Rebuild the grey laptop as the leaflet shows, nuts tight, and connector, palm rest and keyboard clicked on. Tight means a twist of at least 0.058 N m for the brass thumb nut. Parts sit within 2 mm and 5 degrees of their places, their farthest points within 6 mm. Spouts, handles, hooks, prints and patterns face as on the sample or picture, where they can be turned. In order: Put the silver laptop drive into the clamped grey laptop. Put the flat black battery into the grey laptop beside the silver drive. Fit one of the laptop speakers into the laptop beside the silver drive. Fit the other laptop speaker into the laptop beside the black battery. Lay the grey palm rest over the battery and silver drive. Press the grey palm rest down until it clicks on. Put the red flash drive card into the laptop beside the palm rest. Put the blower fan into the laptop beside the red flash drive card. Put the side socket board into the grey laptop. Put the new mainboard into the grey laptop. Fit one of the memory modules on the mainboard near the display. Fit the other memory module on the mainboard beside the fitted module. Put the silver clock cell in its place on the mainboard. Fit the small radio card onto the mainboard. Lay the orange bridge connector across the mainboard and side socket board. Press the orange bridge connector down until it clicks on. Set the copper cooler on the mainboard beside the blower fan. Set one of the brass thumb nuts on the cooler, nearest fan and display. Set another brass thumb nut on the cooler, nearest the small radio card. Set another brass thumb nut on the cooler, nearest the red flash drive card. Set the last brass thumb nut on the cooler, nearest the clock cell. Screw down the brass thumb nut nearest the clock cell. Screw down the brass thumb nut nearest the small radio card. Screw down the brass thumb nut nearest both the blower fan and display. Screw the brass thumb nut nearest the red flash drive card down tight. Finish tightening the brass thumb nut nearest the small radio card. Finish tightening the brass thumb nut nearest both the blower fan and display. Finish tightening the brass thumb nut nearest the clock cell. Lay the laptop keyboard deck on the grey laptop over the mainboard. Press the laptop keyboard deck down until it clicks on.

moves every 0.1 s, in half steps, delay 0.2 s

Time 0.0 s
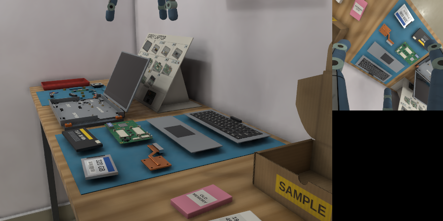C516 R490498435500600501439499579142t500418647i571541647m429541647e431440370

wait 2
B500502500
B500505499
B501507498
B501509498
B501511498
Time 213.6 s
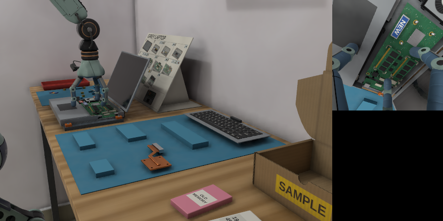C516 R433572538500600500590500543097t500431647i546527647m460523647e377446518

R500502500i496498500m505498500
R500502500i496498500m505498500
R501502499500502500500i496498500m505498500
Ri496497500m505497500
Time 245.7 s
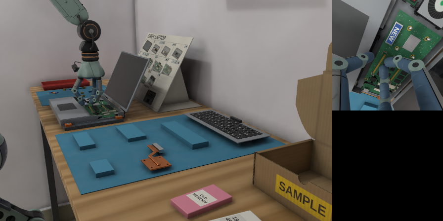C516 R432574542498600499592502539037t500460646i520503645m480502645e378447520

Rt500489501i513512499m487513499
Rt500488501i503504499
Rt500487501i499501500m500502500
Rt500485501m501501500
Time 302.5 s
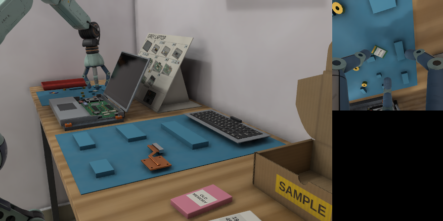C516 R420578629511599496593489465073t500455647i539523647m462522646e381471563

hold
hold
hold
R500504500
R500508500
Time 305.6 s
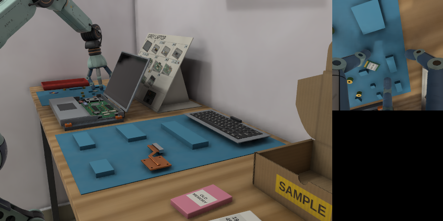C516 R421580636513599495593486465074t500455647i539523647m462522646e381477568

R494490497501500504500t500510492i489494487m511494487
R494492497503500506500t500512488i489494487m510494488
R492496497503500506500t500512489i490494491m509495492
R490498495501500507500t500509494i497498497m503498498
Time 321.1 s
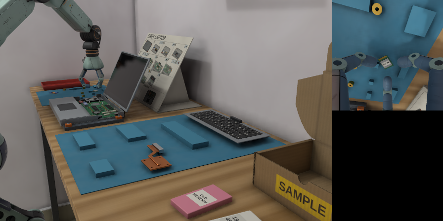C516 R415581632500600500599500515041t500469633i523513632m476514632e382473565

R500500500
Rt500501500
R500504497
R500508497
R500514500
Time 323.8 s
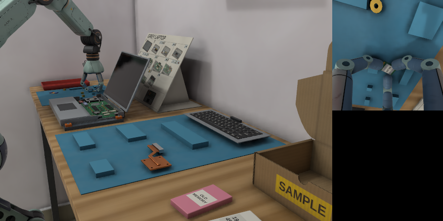C516 R415585632500600500599500515022t500483633i514508633m479512633e383475566

Rt500500499i495498499m504497499
R500502500
Ri496498498m504498498
hold
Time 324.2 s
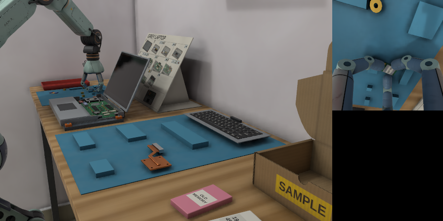C516 R415585632500600500599500515021t500485632i514507633m479511633e383475566

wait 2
R499502501500496500500
R497502506500486500500
R495502510500478500500
R494500511500474500500
R495500513500472500500
R495502513500476500500
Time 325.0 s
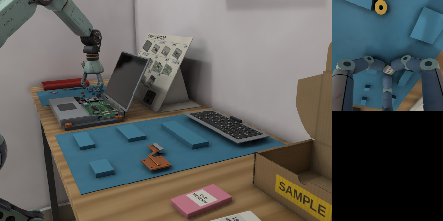C516 R414585633500600500596500527021t500484632i514507632m479511633e382476567

R497500508500484500500t500501499
R498500504501490501500
hold
R500502500500500500500
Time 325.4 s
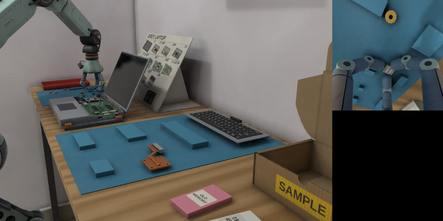C516 R413585635500600500591500541021t500484632i514507633m479511633e382476568

hold
R500500500m504500499
Ri497500499m503500499
Rt500501500i499500500m501500500
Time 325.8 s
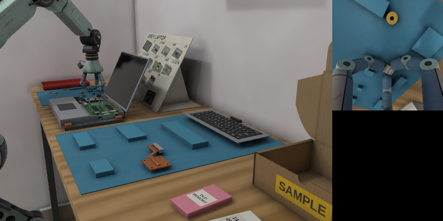C516 R413585635500600500591500542021t500484632i514507632m479511633e382476568

Rt500499500i501500500m499500500
Rt500496500i503502500m497502500
Rt500494500i505503500m495503500
Rt500491500i509506500m493504500
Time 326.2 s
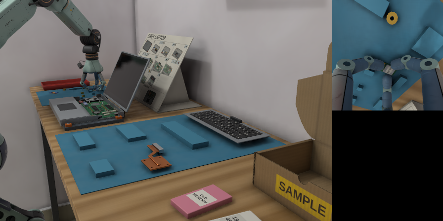C516 R413585635500600500591500542022t500483632i515507632m478511633e382476568

Rt500493500m495504500
Rt500495500m496504500
Ri502502500
Rm499501500
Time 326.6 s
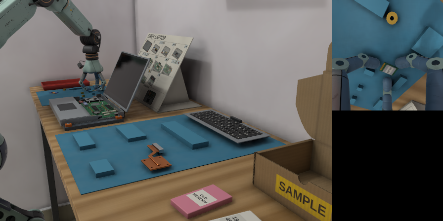C516 R413585635500600500591500542040t500474632i523512632m473515632e382476568

hold
R500498500
R500492500500504500500t500501500i499500500m505497500
R501488499500518500500
R501488499500534500500
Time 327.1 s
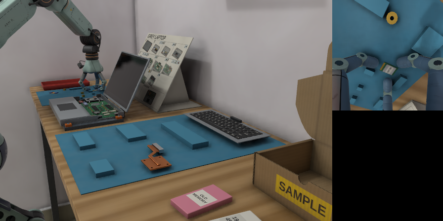C516 R413584635500600500591500541041t500473632i523513632m473516632e382476567

R500492497500550500500i499499500m501500500
R500494497500560500500t500503499i495497498m503498498
R500496497500550500500t500501500i498499499m502499499
R499498499500536500500t500503499i495497498m506496498
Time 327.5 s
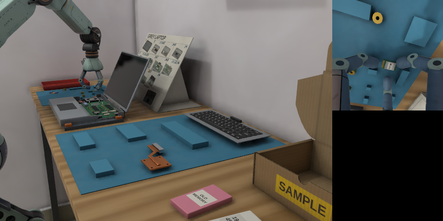C516 R413582635500600500600500508035t500475632i521512632m477514632e382475567

R499498499500518500500t500498501i503502501m500500501
R500500500t500498501
hold
hold
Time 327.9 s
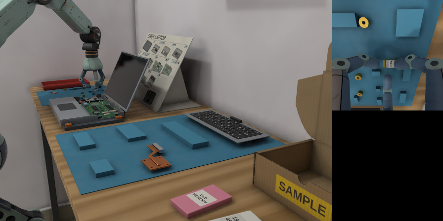C516 R413582635500600500600500491033t500475632i521512632m479512632e382475566

R501500501500488500500
R503500500500474500500
R504500502500458500500
R506498503500446500500
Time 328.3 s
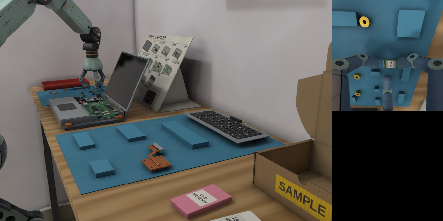C516 R414582635500600500600500500036t500474633i523513632m478513632e382475566

R504498502500452500500
R504500502500468500500
R503500500500484500500
hold
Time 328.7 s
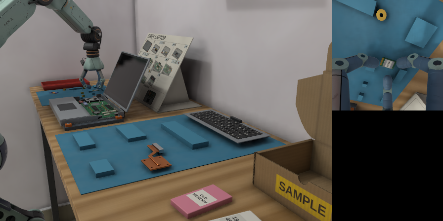C516 R414582635500600500594500533036t500474633i523513632m478513632e382475567

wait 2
R499502501
R499506501
R500510500
R500512500
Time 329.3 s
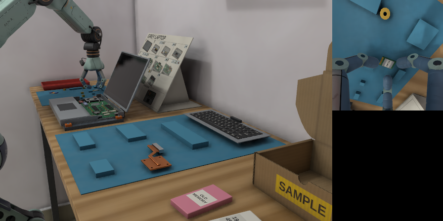C516 R414582635500600500594500535036t500474633i523513632m478513632e382476567

R500510500
R500506500
R500504500
hold
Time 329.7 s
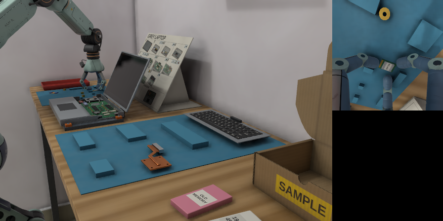C516 R414584635500600500594500535036t500474633i523513632m478513632e383477567

hold
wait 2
R500502500
hold
R500502500
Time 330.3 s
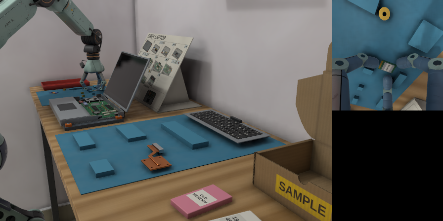C516 R414585635500600500594500535036t500474633i523513632m478513632e383477568

Rt500506500i496498501m504498501
hold
Rt500505500i496497500m504498500
Rt500503500i496497500m505497500
R501502499t500503500i496497500
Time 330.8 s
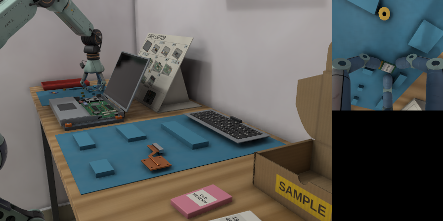C516 R414585635500600500594500535028t500479633i520512633m481511633e383477568

Rt500503500i496498500m504497500
Rt500499499i498499498m502499498
Rt500500498i497499497m503499497
hold
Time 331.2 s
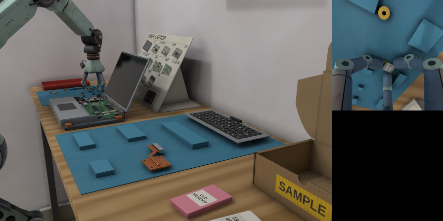C516 R415585635500600500594500535023t500481633i518509633m483509634e383477568

hold
Ri496499499m503499499
hold
hold
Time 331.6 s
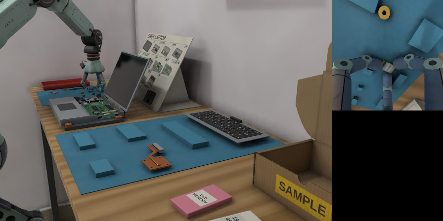C516 R415585635500600500594500535023t500481632i518509632m483509632e383477568

R499498499
R499494499
R498484489m503499498
R497474476
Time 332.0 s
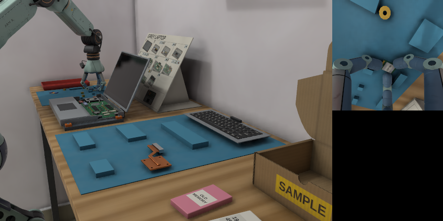C516 R414585635500600500594500535023t500481632i518509633m483509633e383476567

R496464457500500497500
R495456442
R497450429
R505448420500502500500
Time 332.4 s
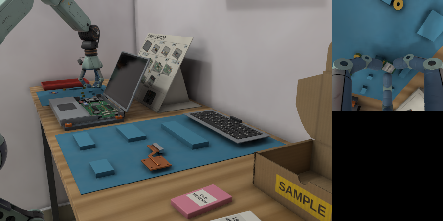C516 R414577626501600500594499535023t500481632i518509633m483509632e380467560

R516456417501502499500
R525464412
R534476412499500499500
R539488410
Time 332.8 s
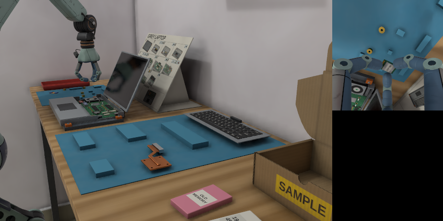C516 R417567608502600502594497534023t500481632i518509633m483509632e378456545

R541496408499502499500
R541498406500502497500
R541500406t500500501
R541500408500500497500
